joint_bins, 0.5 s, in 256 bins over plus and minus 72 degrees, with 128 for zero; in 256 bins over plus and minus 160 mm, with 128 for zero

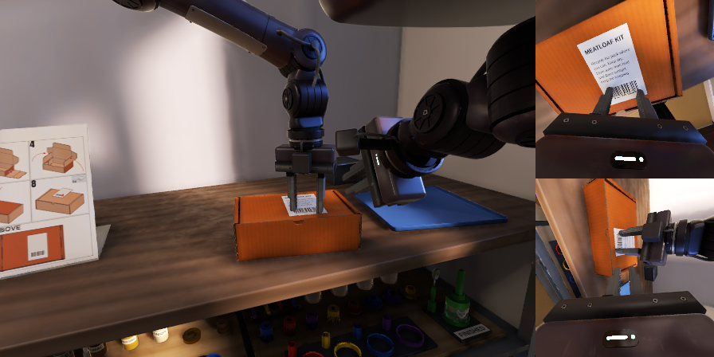R joints -35 14 -68 122 68 -8 -102, 271 -15 157, 85 3 -52, 52 -6 85, 13. L joints 82 14 -113 98 -67 -11 137, 380 21 87, 1 1 -100, -58 -81 -1, 42. Torso joints 854. Base. Camera -133 234 293, 93 -25 -26, -27 -96 -5

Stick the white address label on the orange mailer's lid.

127 135 129 132 127 128 131 123 133 131 133 136 121 131 132 190 128 128 128 128
